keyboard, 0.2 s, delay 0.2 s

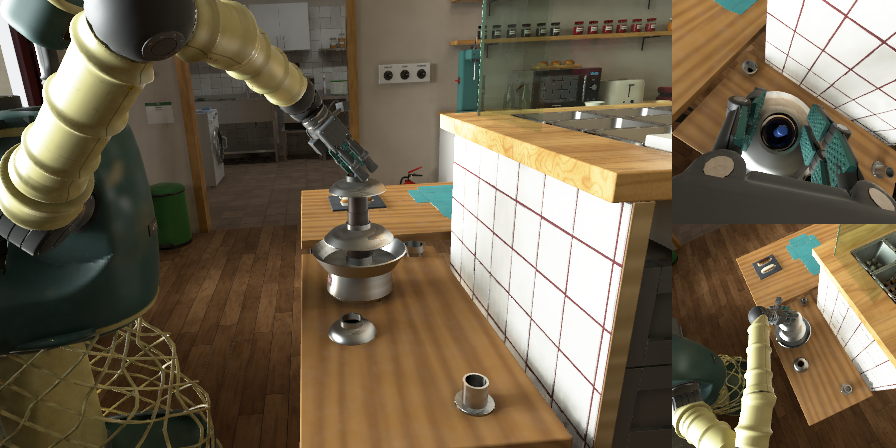R 46 226 1078, 59 77 25, 39 0 -92, 54. Camera 541, -1 32 95, 100 4 0

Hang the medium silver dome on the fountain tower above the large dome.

> f7 x12
